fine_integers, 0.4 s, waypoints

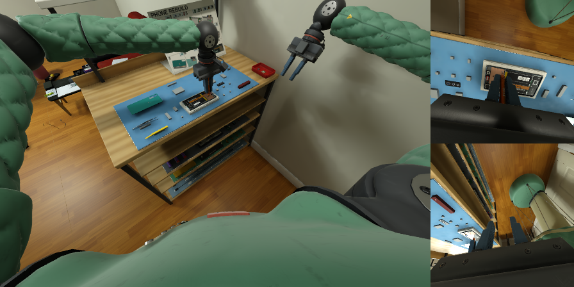R 614 -456 157, -21 45 -87, -91 -41 0, 34. L 702 -129 84, -1 0 -100, -39 92 1, 12. Base. Camera 130 -23 503, 54 -13 -83, -24 -97 0
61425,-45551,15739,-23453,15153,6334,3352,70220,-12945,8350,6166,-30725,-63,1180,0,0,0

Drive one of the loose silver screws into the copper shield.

61418,-45549,15729,-23372,15095,6429,3352,70205,-13020,8151,-7742,-30387,48,24,-1,2,-3
